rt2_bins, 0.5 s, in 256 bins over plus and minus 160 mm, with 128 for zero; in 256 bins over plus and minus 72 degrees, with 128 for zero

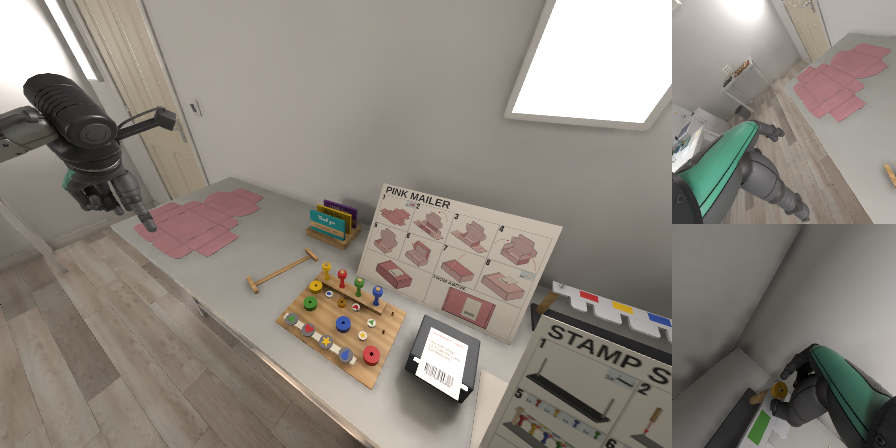R 454 -717 129, 1 0 -100, -27 -96 0, 19, tips 14 23 124, 16 70 125, 6 44 71, -10 40 61, -22 40 57. L 427 452 327, 1 0 -100, -42 -91 -1, 96, tips 15 12 123, 24 -106 124, 6 -107 125, -10 -40 66, -21 -39 59. Base. Head 9 31. Camera 122 14 569, 80 13 -58, 15 -99 -1

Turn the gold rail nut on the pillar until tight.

0 128 129 129 127 128 211 205 128 128 128 127 128 128 128 128 129 128 127 132 128 127 129 128 128 128 128 128 128 0 128 128 128 128 128 128 128 128 128 128 128 128 128 128 128 128 128 128 128 128
